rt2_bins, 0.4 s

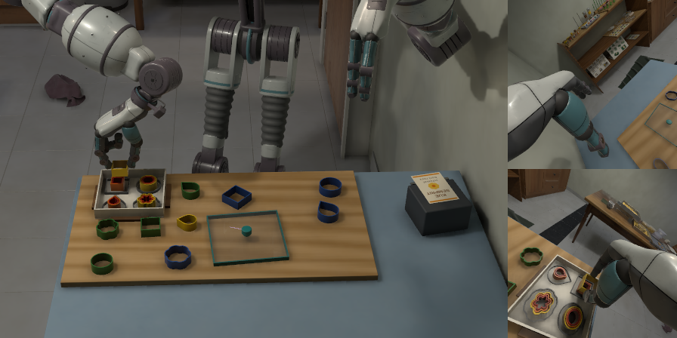R 608 -148 881, 1 1 -100, 32 -95 -1, 20, tips 22 29 153, 23 84 155, 9 55 81. L 714 441 1279, 0 0 -100, -100 0 0, 119, tips 21 13 152, 30 -130 154, 6 -130 154. Base. Camera 2160 613 2077, -79 -21 -58, -27 96 1

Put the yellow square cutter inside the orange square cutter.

0 127 121 111 127 127 124 244 128 128 128 128 128 128 128 128 128 128 128 128 128 128 128 0 128 128 128 128 128 128 128 128 128 128 128 128
